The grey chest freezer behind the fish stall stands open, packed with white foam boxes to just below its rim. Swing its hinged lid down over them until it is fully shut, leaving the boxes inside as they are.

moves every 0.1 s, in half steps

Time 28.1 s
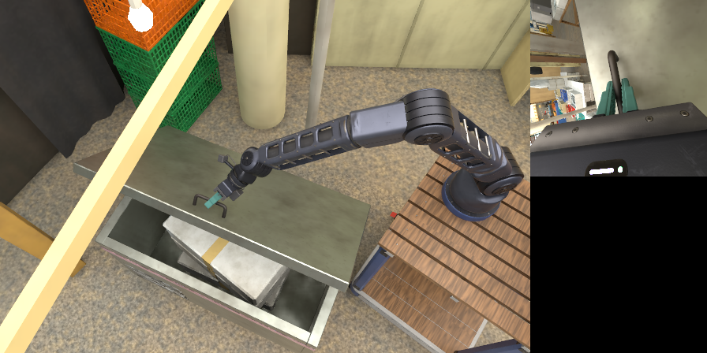C562 R447817386430564468531568567012e593708397

R465586425509500496500
R467590428509500496500e452564448
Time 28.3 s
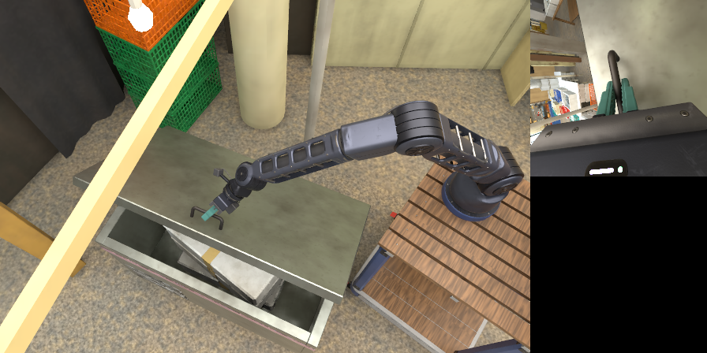C562 R444826379431566470532565569012e588714393

R467592432509500496500
R473590436511500495500
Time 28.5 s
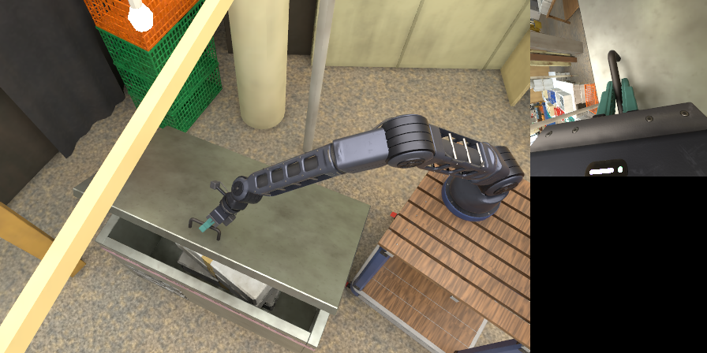C562 R442833374432568472533562571012e583720387

R473592441511500495500
R475594444509500496500
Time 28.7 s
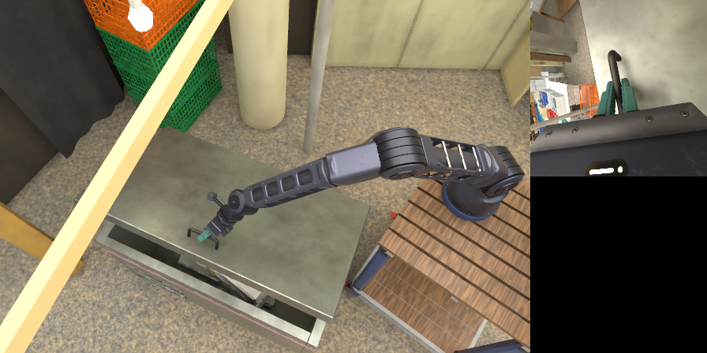C562 R439842369433570475534559573012e579727383

R475602444509500496500
R476604448509500496500e458590444
